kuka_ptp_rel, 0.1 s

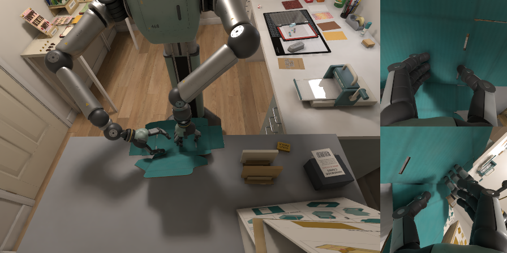R joints 76 39 -111 83 -20 33 4, 543 -40 882, -7 82 -57, -74 34 57, 54, tips 0 -36 145, 23 36 146, 0 36 146, -23 36 146. L joints 92 14 -123 92 -58 2 83, 501 69 840, -1 -1 -100, -9 100 -1, 55, tips 0 37 145, 23 -36 146, 0 -35 146, -23 -35 146. Torso joints 788. Base. Camera 981 195 1666, -56 -12 -82, -5 99 -11

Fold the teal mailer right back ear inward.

R: PTP_REL {A1 0.71, A2 0.60, A3 0.32, A4 1.03, A5 -0.60, A6 -0.18, A7 0.36}
R: GRIP(54.5)
L: GRIP(55.9)
